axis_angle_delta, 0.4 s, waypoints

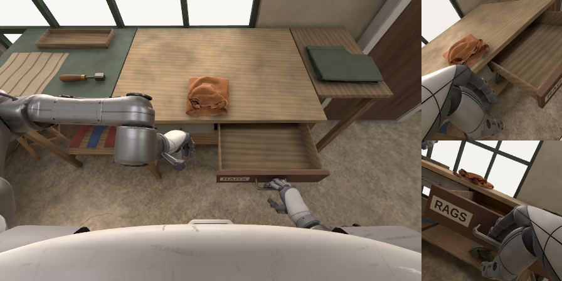R 292 -216 720, 39 30 -87, 90 6 43, 33, tips 15 26 134, 25 78 136, 6 72 136, -11 72 131. L 369 80 857, -13 -10 -99, -94 32 9, 26, tips 15 -29 134, 25 -72 135, 6 -72 135, -11 -72 131. Base. Head 0 59. Camera 122 -1 1387, 51 0 -86, 0 -100 0

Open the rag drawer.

right position: -1.5 0.1 0.0; rotation: -0.64 -0.37 -0.67 0.3; gripper: 1.9; thumb: 0.0 0.0 0.0; index: -0.1 -1.4 -0.3; middle: 0.0 -0.2 -0.1; ring: 0.0 -0.1 0.0
left position: 0.0 0.1 0.0; rotation: 0.03 -0.33 -0.94 0.5; gripper: 2.6; thumb: 0.0 0.0 0.0; middle: 0.0 -0.1 0.0; ring: 0.0 -0.1 0.1
base: 0.0 0.0 0.0
head: 0.0 -0.4
